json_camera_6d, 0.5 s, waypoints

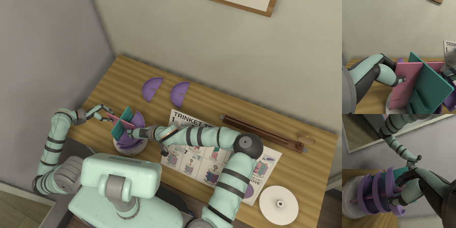R -144 82 1126, -26 -1 97, -96 -9 -26, 40, tips 13 11 105, 20 64 105, 5 63 105. L -258 17 1167, 81 47 34, -37 87 -33, 0, tips 12 -32 104, 19 -43 105, 5 -43 105. Base. Camera 1222, -6 -45 -89
{"right": {"position": [-0.144, 0.082, 1.126], "rotation": [-0.088, 0.996, -0.017, -0.962, -0.090, -0.258], "gripper": 0.040, "thumb": [0.013, 0.011, 0.105], "index": [0.020, 0.064, 0.105], "middle": [0.005, 0.063, 0.105]}, "left": {"position": [-0.258, 0.017, 1.167], "rotation": [0.450, -0.145, -0.881, -0.365, 0.871, -0.329], "gripper": 0.000, "thumb": [0.012, -0.032, 0.104], "index": [0.019, -0.043, 0.105], "middle": [0.005, -0.043, 0.105]}, "base": [0.000, 0.000, 0.000]}

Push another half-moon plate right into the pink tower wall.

{"right": {"position": [-0.150, 0.079, 1.130], "rotation": [-0.090, 0.996, -0.018, -0.962, -0.092, -0.259], "gripper": 0.023, "thumb": [0.012, 0.019, 0.104], "index": [0.020, 0.063, 0.105], "middle": [0.005, 0.064, 0.105]}, "left": {"position": [-0.258, 0.019, 1.171], "rotation": [0.454, -0.144, -0.879, -0.366, 0.869, -0.332], "gripper": 0.000, "thumb": [0.012, -0.057, 0.092], "index": [0.015, -0.026, 0.097], "middle": [0.004, -0.028, 0.096]}, "base": [0.000, 0.000, 0.000]}
